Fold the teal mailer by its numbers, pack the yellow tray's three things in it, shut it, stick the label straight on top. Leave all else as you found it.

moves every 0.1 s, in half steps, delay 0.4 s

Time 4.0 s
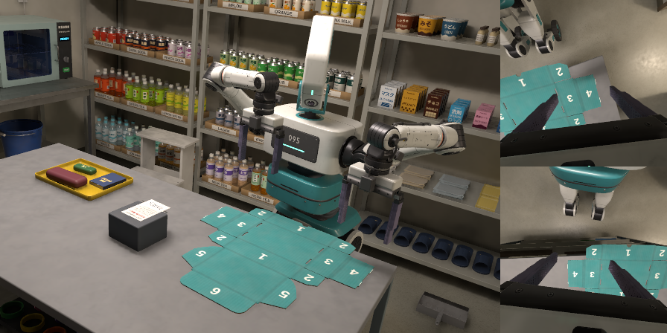C523 R518645608500600500575500433128e478590670 L589656534500600500575500433128e649599578

hold
R500494500 L500494500
R500482500e500482500 L500482500e500482500
R500466500e500464500 L500466500e500464500
R500454500e500456500 L500454500e500456500
R500448500e502456500 L500448500e498454502
R500452500e502456500 L500452500e498456502
R500460500e500460500 L500460500e500460500
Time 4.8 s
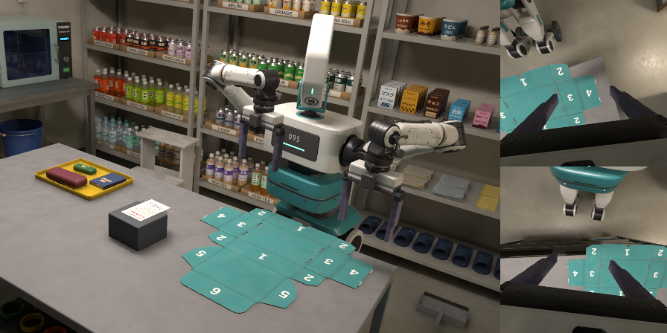C523 R518642608500600500575500433128e478589670 L589653534500600500575500433128e649598578

R500464500e500462500 L500462500e500462500
R500466500e498462500 L500466500e500464500
R500476500e496466500 L500476500e504468498
hold
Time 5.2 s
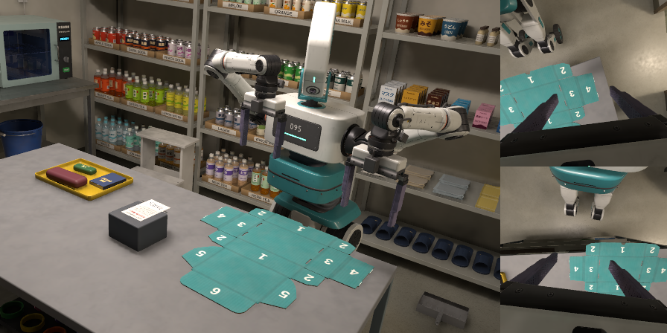C523 R518631608500600500575500433128e478577670 L589641534500600500575500433128e649586578

hold
hold
hold
hold
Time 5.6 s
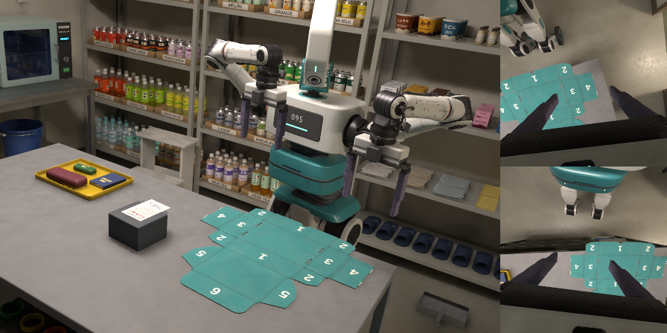C523 R518625608500600500575500433128e478570670 L589636534500600500575500433128e649579578

R480500502500538488496
R458500503502576476492
R448500503502590472500
R450498501502590472487e453508557
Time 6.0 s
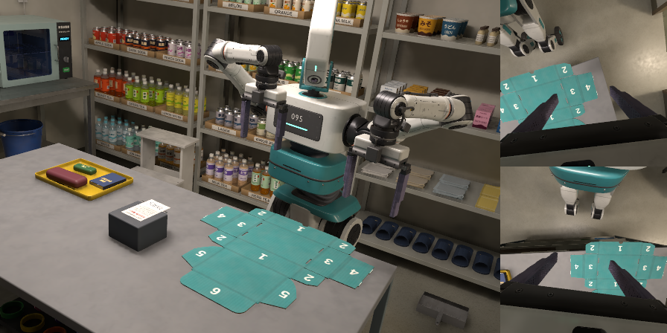C523 R518626608500600500575500433128e478571670 L589636534500600500575500433128e649580578

R454498501502590472500e457504563
R450498499502590472496e459508565
R448498497500590472500e463510567
R448496497500588472496e469508572
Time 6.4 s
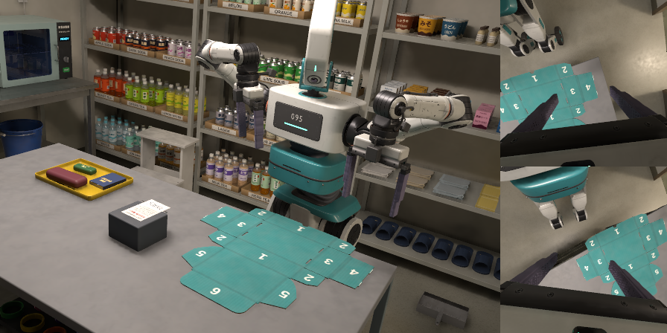C523 R509626608516599496529492405121e470573677 L589636534500600500575500433128e649580578

R444496495494588476500e475502580
R440498493488590482496
R438498493480590490500
R434496493474590496496
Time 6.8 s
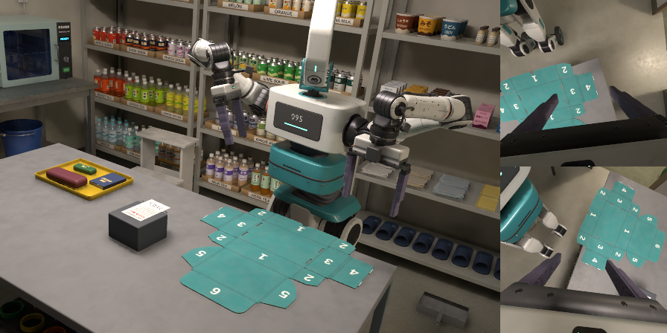C523 R498625608530593481460494409107e461575691 L589636534500600500575500433128e649580578

R434494495472588500500e525470578
R434494497474586500495e541456557
R436494499476580498500e550450533
R440496501476574498500e546452513
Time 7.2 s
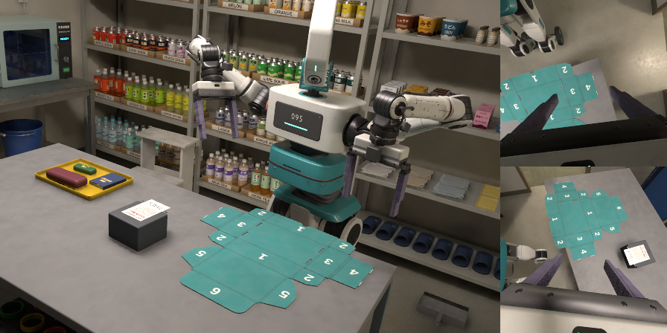C523 R483625607514585449407493463099e458573715 L589636534500600500575500433128e649579578

R440498505478574498496e526472490
R438496507478578498500e500496468
R442496505478572498500e487508454
R466494502484544500500e488506468
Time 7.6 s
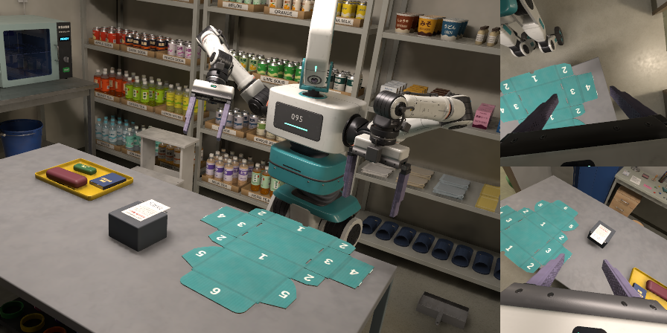C523 R469624607478573435403492524094e468564723 L589636534500600500575500433128e649579578

hold
R500500502
hold
hold
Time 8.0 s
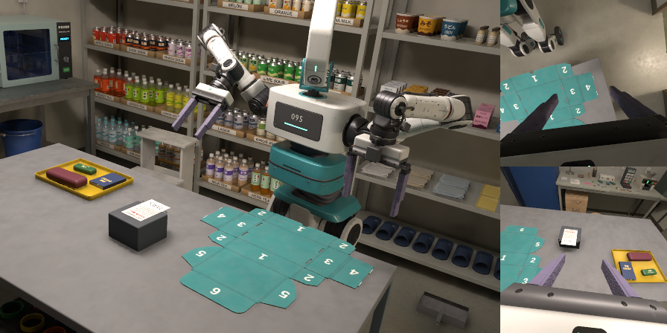C523 R458623608450565443425500566090e467564716 L589636534500600500575500433128e649579578

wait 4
L500500498498498500500
L502500494496494500500
L504500490492492502500
L504500488490490502500
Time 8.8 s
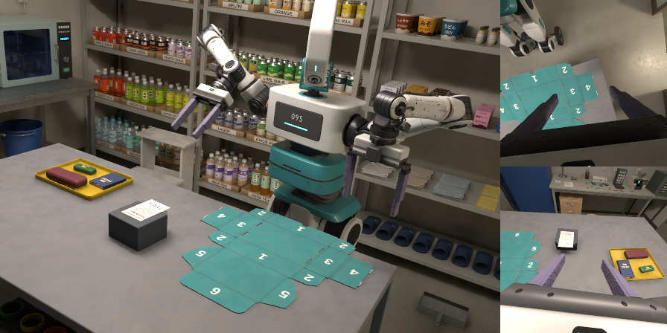C523 R458623608449564443425500567090e467564716 L589636534500600500575500433128e649579578

L504498486488488504500e512496512
L504498484488486504500e514494514
L504498482486484506500e516498514
L504498480484482506500e518500516
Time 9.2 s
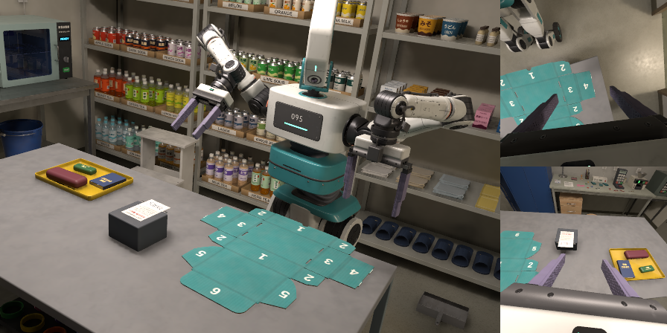C523 R458623608449564443425500567090e467564716 L590636532500600496578498437128e650580579

L504496478482480508500e520502518
L504494478480478510500e524502520
L502492478478478514500e526504520
L500490476478478516500e528506522
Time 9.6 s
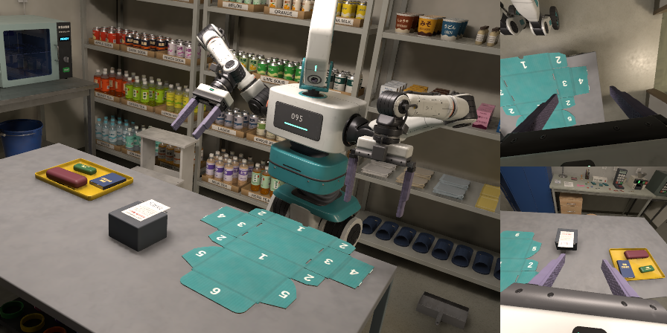C523 R458623608449564443425500567090e466564716 L591636528497599484585494448128e654579582

L498490478478478518500e526508522
L494488480478478522500e528510522
L488486482478478526500e530512524
R500500500 L484484486478480528500e530516524
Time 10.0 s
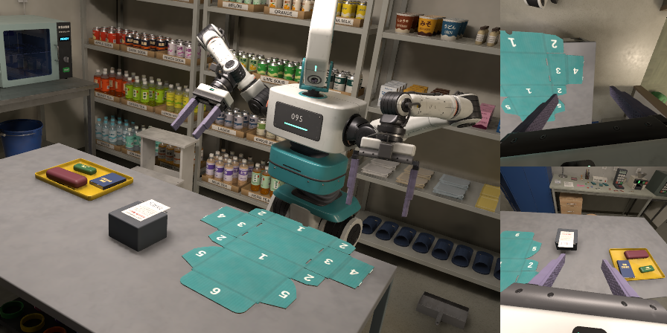C523 R458623608449564443425500567090e467564716 L591634523491594467593496464128e659580586

L478482492480482532500e530522522
L472480496482484536500e530522522
L460472497479490540500e530528520
L432450487469508544500e526540508
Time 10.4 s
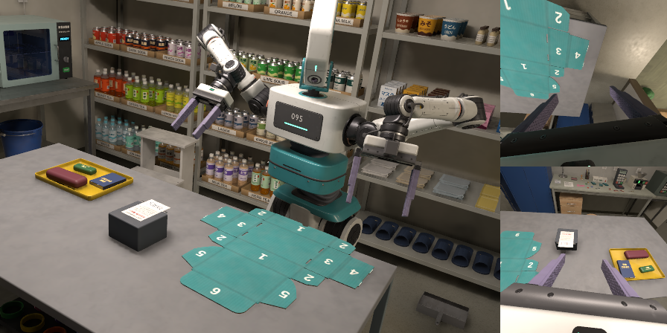C523 R458623608449564443425500567090e466564716 L589632520483586452597508478128e664582590

L402418475453530539500
L388392476440546533500
L386376498432552529500
L390366528426552527500
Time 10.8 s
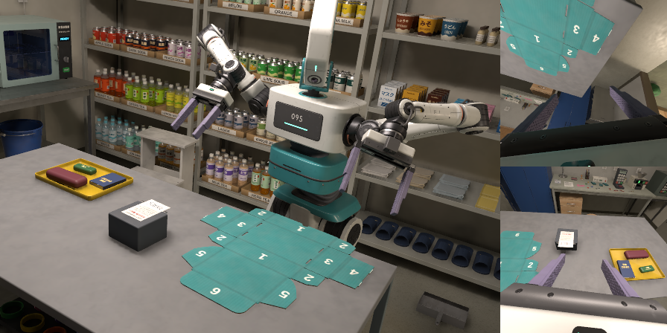C523 R458623608449564443425500567090e466564716 L579624518460565435591536480128e672590595

L397364561422552527500
L407368593420554525500
L420378621418554525500
L438398635418550523500
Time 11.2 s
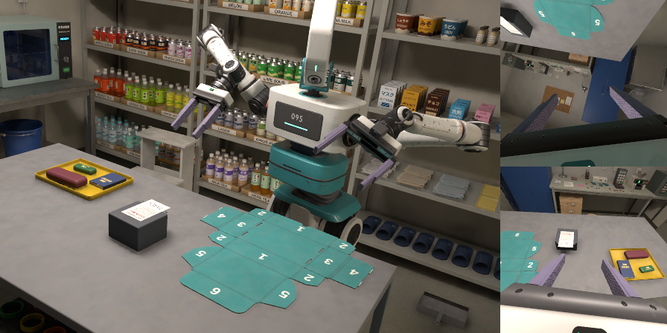C523 R458623608449564443425500567090e466564716 L554598518425518436566533432128e673603589

L454430627426540519500
L464460610438534513500
L467482604444530509500
L464504610444530503500
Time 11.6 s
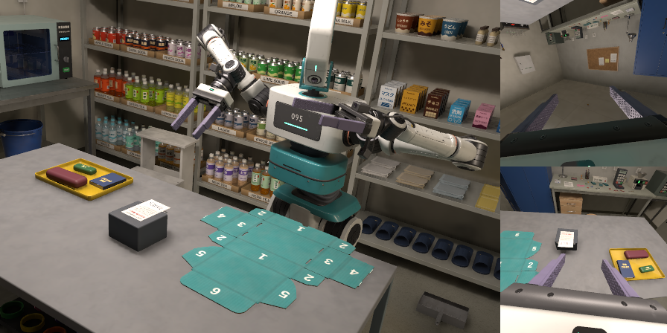C523 R458623608449564443425500567090e466564716 L537572543407473474530490405128e668614581

L462522617442530497500
L464542624440532493500
L466560624438532489500
L470578614438530485500
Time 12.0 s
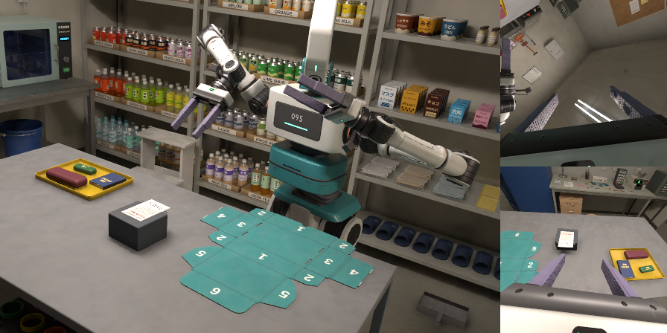C523 R458623608449564443425500567090e467564716 L529568568408463512510449414128e660621573

L473592600436526483500
L475604582436522479500
L479610560436520477500
L483614538436516475500e454470481
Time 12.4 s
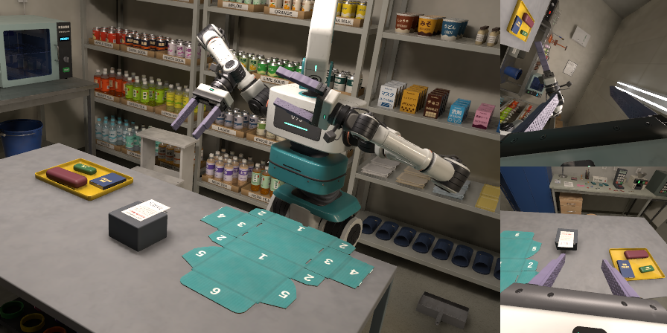C523 R458623608449564443425500567090e467564716 L522580594413483546488416447128e649622565

L484612518434512475500e456462483
L486606498434508477500
L488596476436502477500
L491584458438498477500
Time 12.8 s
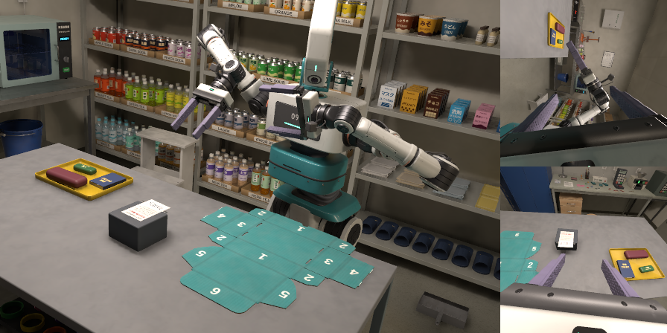C523 R458623608449564443425500567090e467564716 L518604608422523558468405495128e639618560

L493572446440496479500
L493556434442494481500e466454500
L495540426444490485500e472452504
L495524424446488487500e474458504
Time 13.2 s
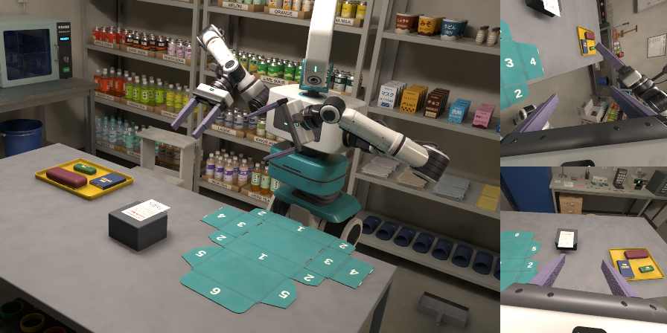C523 R458623608449564443425500567090e467564716 L515626604431561540453421540128e629610558

L497512422448488489500e474462506
L497498424452488491500e474462508
L499488428456486493500e478464508
L501480434458486495500e480468508
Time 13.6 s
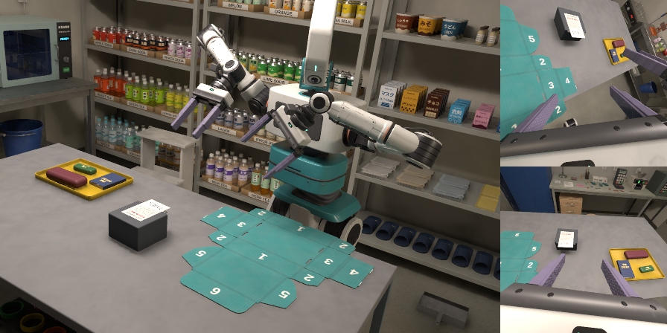C523 R458623608449564443425500567090e467564716 L514635591437577510443446562128e624603558

L503476440462488495500e484470510
L503472448466490498500e486472510
L501472454472490500500e486476510
L503474462476490500500
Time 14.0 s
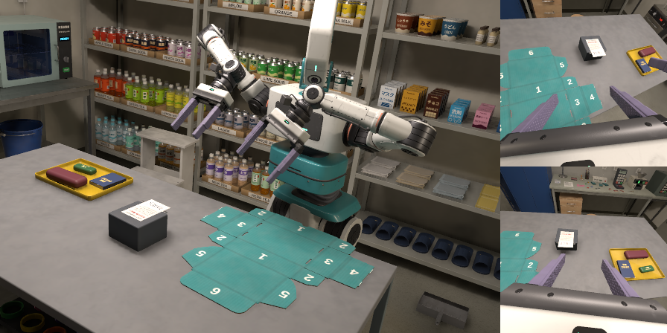C523 R458623608449564443425500567090e467564716 L513634574443578476434474571128e619595559

L502476470480492500500
L502478478484494500500
L502484484488496500500
L500490490492498500500
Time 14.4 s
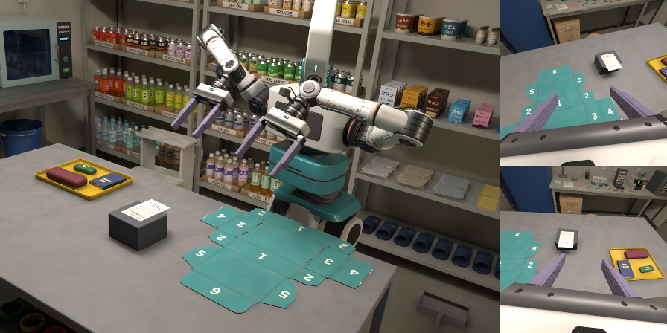C523 R458623608449564443425500567090e467564716 L513628563447571453428492569128e616589561

hold
L500498498
hold
L500500500
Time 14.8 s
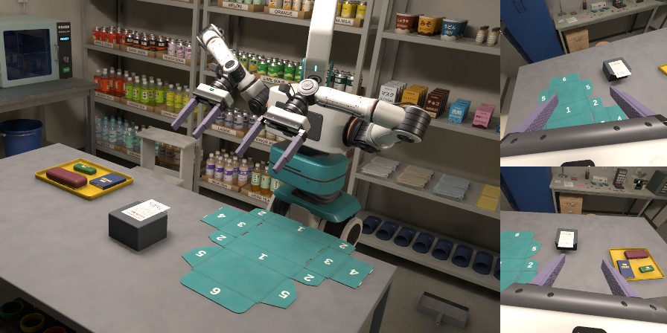C523 R458623608449564443425500567090e467564716 L514623558449565443426500567128e615587562

hold
B501500505
B504500517
B508500533
R502500496 L502502498500498500500 B512501548
B515501559
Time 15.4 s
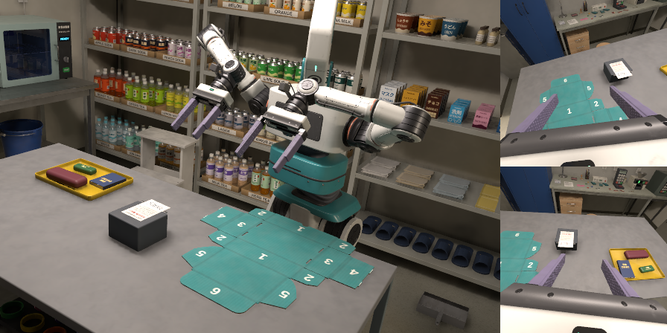C523 R458623608449564443425500567090e466564715 L514623558449564443426500567128e615587562

L502500498 B516501566
R500500498 L502500498 B516501568
B515501564
B514501556
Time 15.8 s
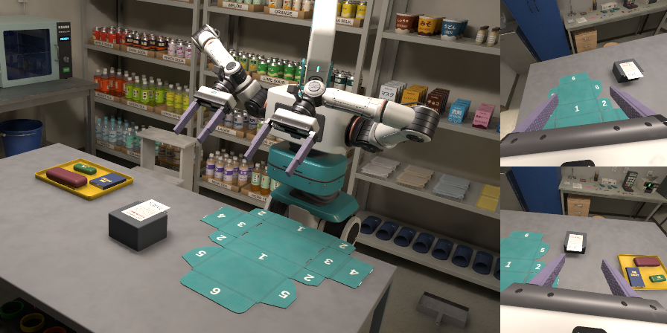C523 R463623596454564438420500559090e462564703 L523623551455564438420500559128e623587564

R500500502 B511500545
B507500531
R498500502 L498498502 B503500514
R496498504 L496498502
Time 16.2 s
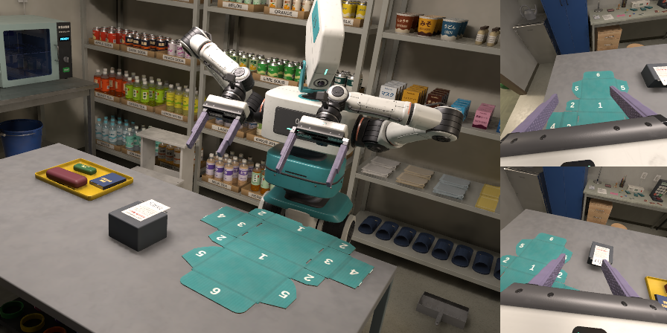C523 R479623569468564431409500542090e456564674 L547623537468564431409500542128e642587571

hold
hold
hold
R532538500510494498500e496516466 L516540496508500496482
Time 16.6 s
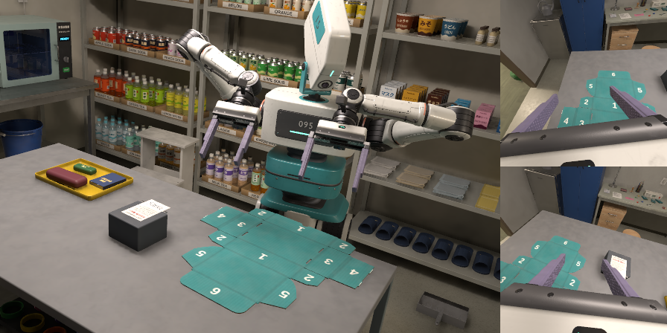C523 R489623557475564428406500533090e455564660 L559623533475564428405500533128e650587575

R564578501518486496500e505522438 L530580492518500494464
R576594499522484496500 L536596488522502494500
R576590501522484496500 L538594491522502492460
R576588503520482496500 L538592493522502492462
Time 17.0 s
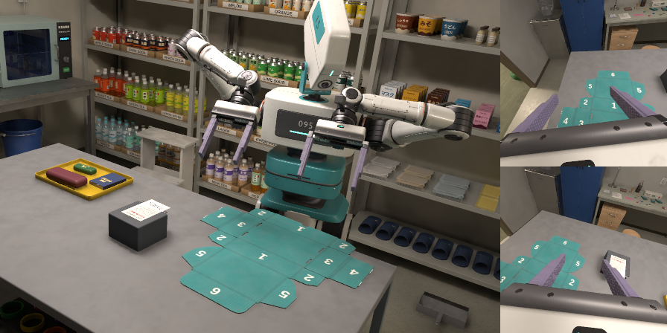C523 R489623558475565428406500533090e454565658 L559624533475565428406500533128e651588575

R574590501520482496500e535518432 L536592492522500492465
R574590501522484496500e539522433 L536592490520500492500
R574590503522484496500e539530433 L536590492520502492500e516528502
R574588503522484494500e537538435 L536588492520502492500e514526502
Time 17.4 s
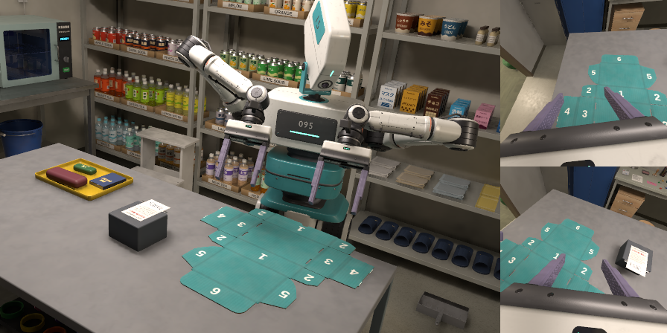C523 R505643558485576437402498521090e460569642 L567644531479577440406500534079e657597574

R566586503520484494505e535542438 L530584494516500494485e508528498
R542576503512490496500 L518570496510500496500
R516564502504496498500 L506554500
R504550502 L500544500
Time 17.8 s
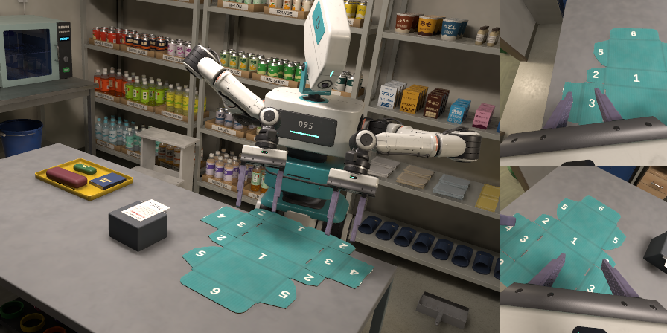C523 R521664558494586450400498508090e469575627 L575665529483587453406500535055e660604574

R502538500 L498536500
R500522500 L500520500
L500520500
hold
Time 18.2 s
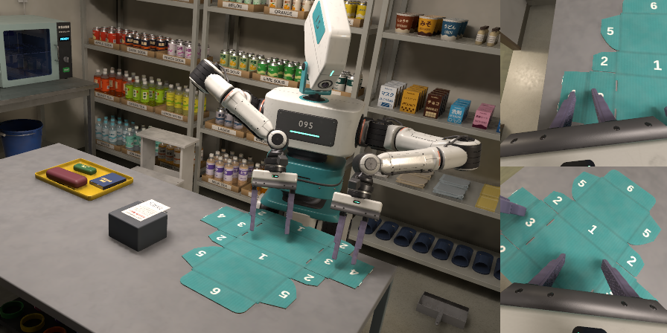C523 R529679559499590456400500502095e472583619 L578679528485590459406501535040e661609573

hold
hold
hold
hold
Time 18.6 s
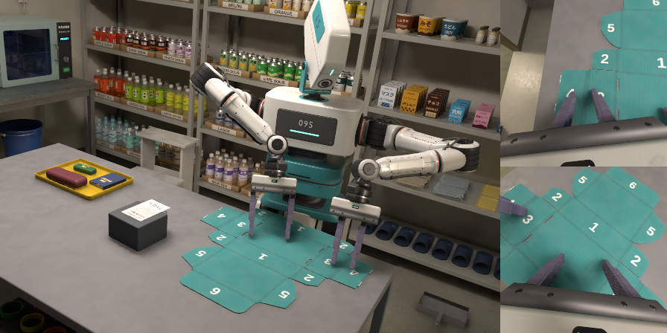C523 R529680559499589455400500502095e472583619 L578681528485589457406500535040e661610573

R492522476504498500500 L498520488504498500500
R483522454504496500500 L494520474504496500500
R475522434502494500500 L490520464502494498500
R471522432e496524490 L488520464502494498500
R473522432500496500500e502524486 L490520464502494500500
R475522436500496500500 L491520462
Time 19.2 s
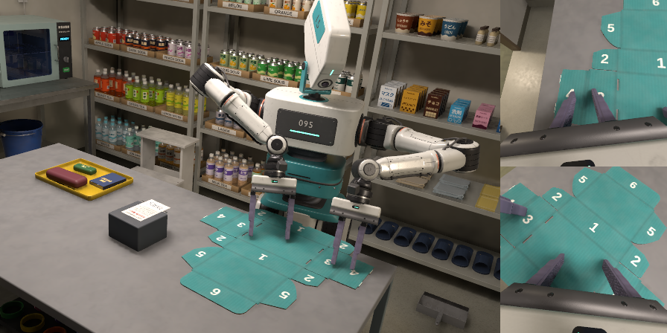C523 R528680555500590456400500500095e472585618 L578680526485589458406500534040e660610573

R473522434500496500500 L491520462502496498500
R473522434500496500500 L492520464502494500500
R473522434498496500500 L492520464502494500500
R475520440 L492520466e476498490
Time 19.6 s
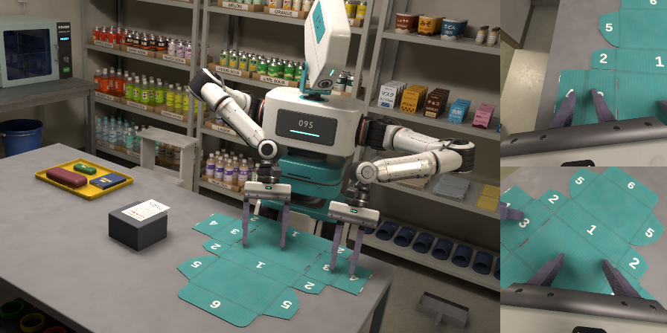C523 R524680543501590456400500497095e471588616 L575680520487589457405500530040e655610570

R481522460 L494520476
R490522478500500500500
L500520494500498500500
hold
